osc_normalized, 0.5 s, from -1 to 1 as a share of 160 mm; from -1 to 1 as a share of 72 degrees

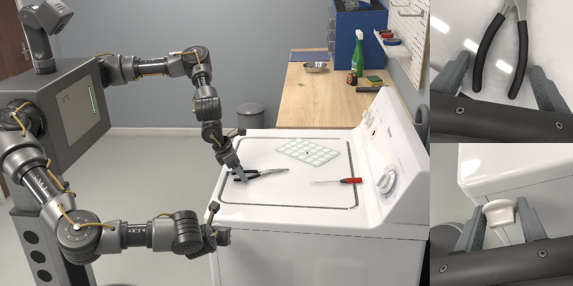R 587 -150 4, 2 86 -51, 100 -2 0, 39. L 611 168 16, 42 15 -90, 36 -93 1, 76. Camera 855 -1113 775, -23 87 -43, 97 21 -9

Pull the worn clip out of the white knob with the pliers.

[0.000, 0.000, 0.000, 0.000, 0.000, 0.000, 0.46, 0.023, 0.008, 0.104, 0.000, 0.000, 0.000, 0.34]
